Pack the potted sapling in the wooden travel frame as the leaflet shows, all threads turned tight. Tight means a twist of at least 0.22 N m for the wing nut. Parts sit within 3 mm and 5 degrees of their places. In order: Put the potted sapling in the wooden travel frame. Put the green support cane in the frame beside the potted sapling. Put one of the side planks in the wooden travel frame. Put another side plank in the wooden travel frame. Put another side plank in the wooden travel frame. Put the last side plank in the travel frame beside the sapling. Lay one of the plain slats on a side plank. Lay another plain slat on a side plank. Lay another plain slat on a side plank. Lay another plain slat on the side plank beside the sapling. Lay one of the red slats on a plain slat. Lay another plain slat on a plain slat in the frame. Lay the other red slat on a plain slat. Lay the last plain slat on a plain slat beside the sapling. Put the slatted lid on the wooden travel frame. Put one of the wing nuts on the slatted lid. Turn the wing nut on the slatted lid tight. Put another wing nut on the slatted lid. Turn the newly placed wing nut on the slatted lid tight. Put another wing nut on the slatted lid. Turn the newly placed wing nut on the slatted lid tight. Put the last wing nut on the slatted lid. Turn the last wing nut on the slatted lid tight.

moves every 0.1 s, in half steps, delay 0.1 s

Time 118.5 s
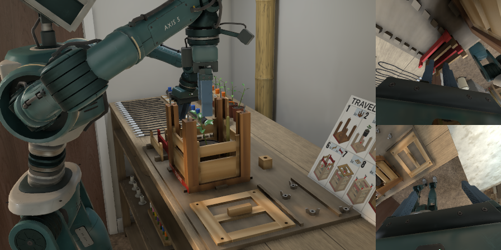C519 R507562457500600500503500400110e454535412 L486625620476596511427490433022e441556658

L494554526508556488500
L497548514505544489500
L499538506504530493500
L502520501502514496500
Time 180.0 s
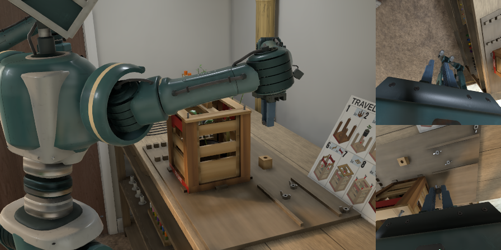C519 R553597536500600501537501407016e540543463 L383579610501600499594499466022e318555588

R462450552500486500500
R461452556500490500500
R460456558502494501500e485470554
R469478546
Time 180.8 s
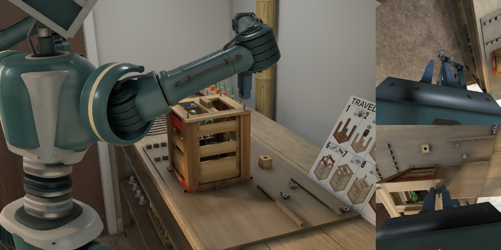C519 R541585554500600501547501411016e537537479 L383579610501600500594499466022e318555588

hold
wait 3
R498512499
R497524497497500501500
R499528497
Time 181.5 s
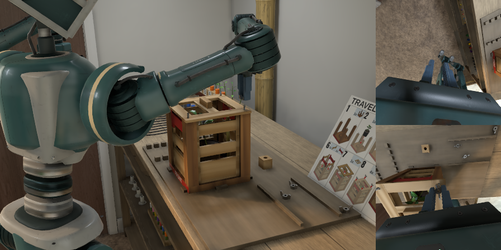C519 R540588553500600500547500411016e538538479 L383579610501600499594499466022e318555588

R500522500
R500512500
hold
hold
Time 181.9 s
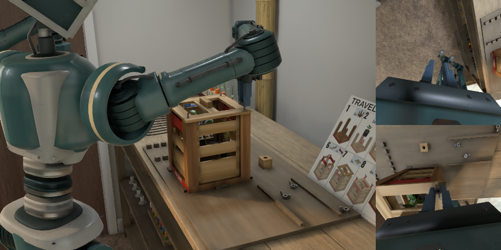C519 R540591553499600500547500411016e538539479 L383579610501600500594499466022e318555588

R500508500
R500514500500506500500
R500512500500544500500
R500504500500580500523e497490503
R500500500500560500500
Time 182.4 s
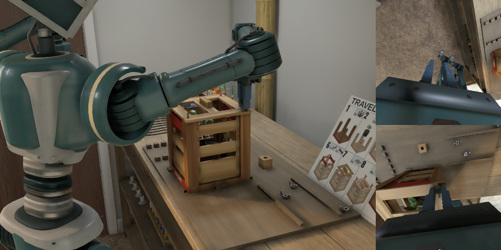C519 R540593553499600500526500403016e538539479 L383579610501600499594499466022e318555588

R500498500500522500500
hold
hold
hold
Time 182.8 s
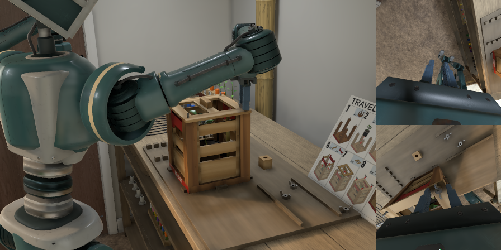C519 R540593553499600500508500400039e538538479 L383579610501600499594499466022e318555588

R503500499
R520500492
R535500485
R534502476500498500500
R523500472
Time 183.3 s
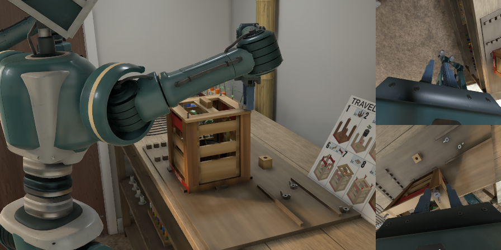C519 R545593551499600500508500400039e539540476 L383579610501600500594499466022e318555588

R505500468500498500500
R493500466498498499500
R477500469498498499500
R466498477500498500500
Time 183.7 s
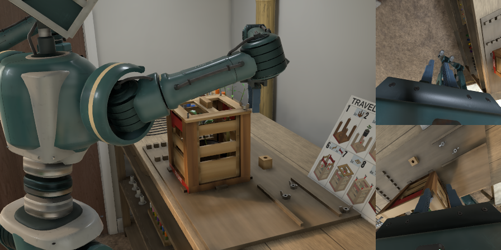C519 R546593544499600500510500400039e540540469 L383579610501600499594499466022e318555588

R458498492500496500500
R456498504e496488505
R464500519
R475500527500498500500
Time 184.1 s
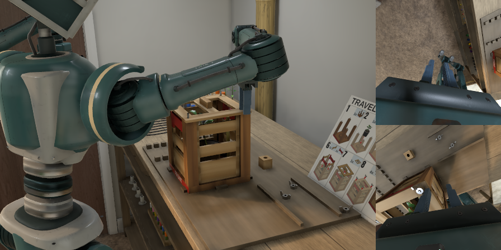C519 R537592543500600500511500401039e539539470 L383579610501600500594499466022e318555588

R492500533
R506500536
R521500531500496500500
R534500523
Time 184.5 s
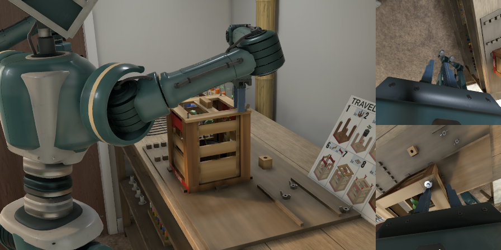C519 R536592550500600500513500401039e538538477 L383579610501600500594499466022e318555588

R543502511502498501500
R545502499
R540500484500498500500
R526500473
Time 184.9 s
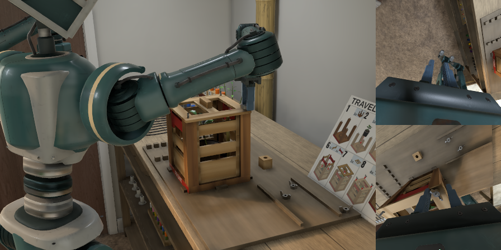C519 R545593551499600500515500401039e539540477 L383579610501600499594499466022e318555588

R509500467501498498500e503496467
R496500464
R480500467500498500500
R467500473
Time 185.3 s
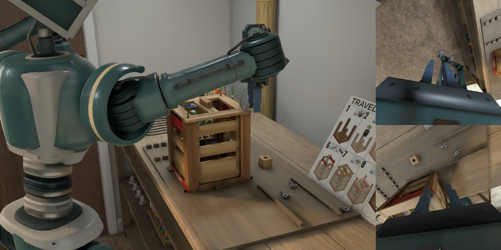C519 R546593545500600500516501401039e539540469 L383579610501600499594499466022e318555588

R460498488
R455498501497496501500
R460498516
R474500527500498500500
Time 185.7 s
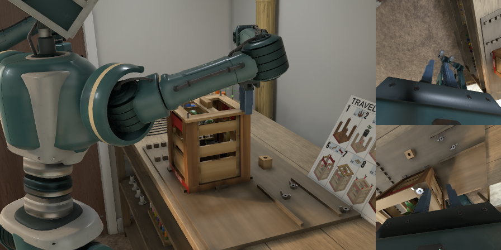C519 R538592543500600500518500402039e539539470 L383579610501600500594499466022e318555588

R491502533
R504502536500498500500
R520500533500496500500
R533500527
